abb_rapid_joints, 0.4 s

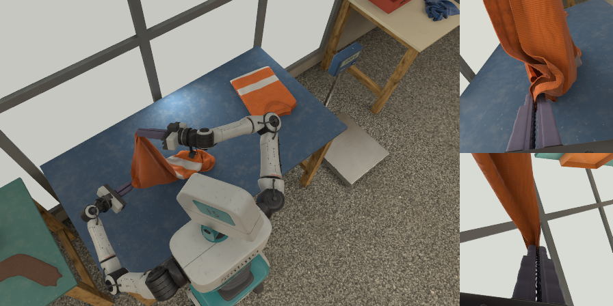R joints 105 40 -71 119 -124 55 -98, 531 8 545, 77 61 -22, -48 76 43, 3. L joints 32 27 -17 82 -89 73 -76, 567 105 158, 25 -88 -41, -96 -18 -21, 5. Torso joints 401. Base. Camera -229 217 1684, 37 -32 -87, -62 -79 3
T_ROB_R: MoveAbsJ [104.9,40.2,-70.7,118.6,-123.9,55.4,-97.8], vmax, fine, tool0;
T_ROB_R: g_MoveTo 2.9;
T_ROB_L: MoveAbsJ [31.5,27.0,-16.6,81.6,-89.4,73.3,-76.2], vmax, fine, tool0;
T_ROB_L: g_MoveTo 4.5;
Set_torso [401.4];
Set_base [0.0,0.0,0.0];

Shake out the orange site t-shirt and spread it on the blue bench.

T_ROB_R: MoveAbsJ [104.9,42.1,-68.1,118.9,-125.7,57.6,-90.5], vmax, fine, tool0;
T_ROB_R: g_MoveTo 0.6;
T_ROB_L: MoveAbsJ [33.1,30.7,-15.5,94.8,-96.9,71.7,-65.3], vmax, fine, tool0;
T_ROB_L: g_MoveTo 4.1;
Set_base [-0.2,0.0,0.0];
